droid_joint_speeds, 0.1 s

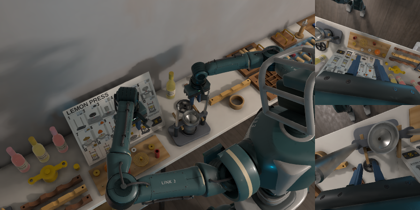R joints 80 12 -95 78 82 -81 72, 487 -12 147, 0 0 -100, 9 100 0, 28. L joints 123 73 -113 110 102 -94 41, 401 360 331, 1 0 -100, -8 100 0, 40. Torso joints 484. Base. Camera -160 587 1321, 50 -30 -81, -53 -85 -1

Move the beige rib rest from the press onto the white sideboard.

[0.09, -0.01, -0.16, 0.01, 0.11, 0.11, 0.03, 0.74, 0.00, 0.00, 0.00, 0.00, 0.00, 0.00, 0.00, 0.64, 0.001, 0.000, 0.000, 0.00]
